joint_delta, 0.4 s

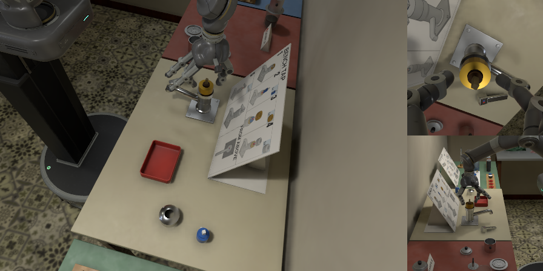R joints -49 55 -64 104 37 71 99, 602 36 150, 0 0 -100, -92 -40 0, 64, tips 0 -45 176, 30 123 159, 0 43 178, -30 125 157. Torso joints 856. Camera 695 -588 786, -7 54 -84, 97 24 8

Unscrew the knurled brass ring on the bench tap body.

R505511509500514490499500t500500500i500502498m500500500r500500499
